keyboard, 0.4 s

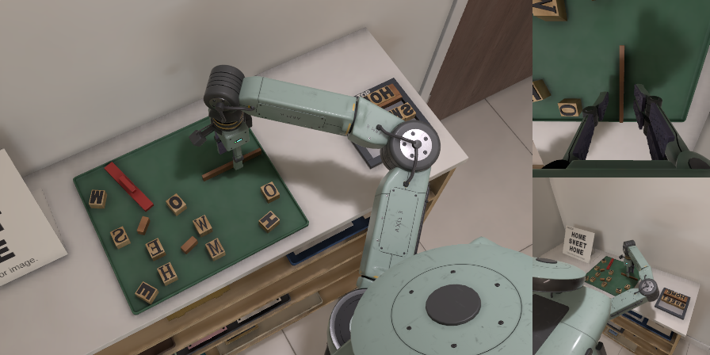R -84 1163 652, 0 100 0, -48 0 88, 41. Base. Camera 1226, -1 89 45, 100 1 0

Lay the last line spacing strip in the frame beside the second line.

> a2 f2 s1 x23
